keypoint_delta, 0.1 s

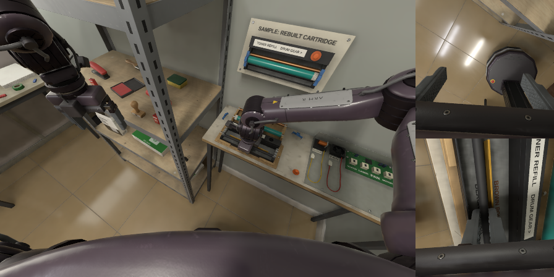R 181 573 388, 19 93 33, 46 -38 80, 11. L -311 338 299, 0 100 0, 100 0 -1, 110. Base. Camera 1451, 0 80 59, 100 0 0

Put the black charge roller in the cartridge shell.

R501500500492505488506494512 L500500500 B500500500
